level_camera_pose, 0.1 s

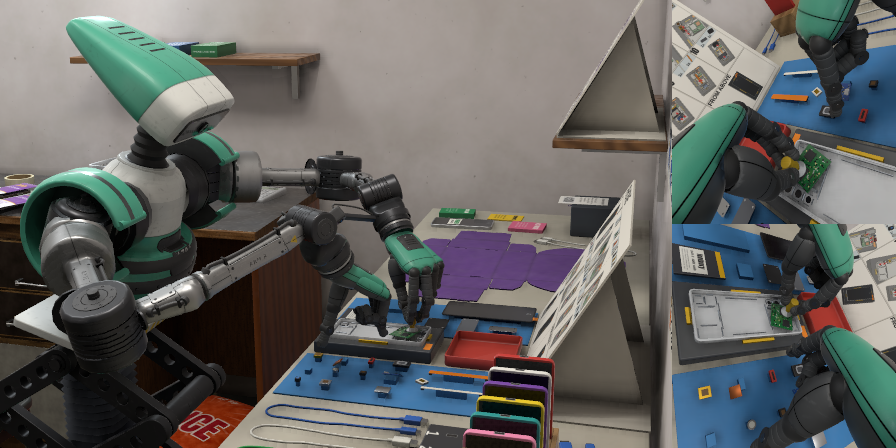R 20 552 1422, -9 100 3, 85 6 52, 70, tips 15 -12 123, 16 101 125, 6 43 74, -10 40 67, -21 39 59. L 116 554 1514, 4 99 -10, -50 11 86, 5, tips 15 -36 125, 24 -55 126, 6 -56 125, -10 -43 56, -22 -41 51. Base. Camera 614, 0 25 97, 100 2 0
R505638605491600503585506552070t500500500i500500500m500500500r500500500l500500500 L529638628504599490450511586005t500500500i500500500m500500500r500500500l500500500 B500500500

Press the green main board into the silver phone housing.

R506638604491600502580506559070i500504498l501500500 L529638629504599490447511584000t502488496i498507497m500503499l501501501
